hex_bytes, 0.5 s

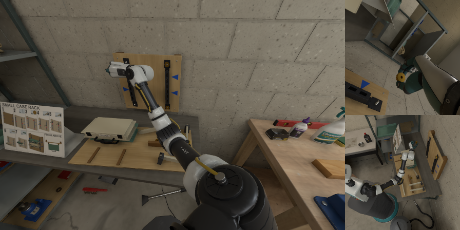R -313 185 670, -47 1 88, -88 0 -47, 22, tips 16 28 124, 25 64 125, 7 65 125, -10 43 56, -22 42 50. Base. Head -51 36. Camera 632, 1 60 80, 100 -2 0

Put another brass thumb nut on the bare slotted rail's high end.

802803808800800800EE3800800800800800800800800800800800800800800800BEABA765A800800
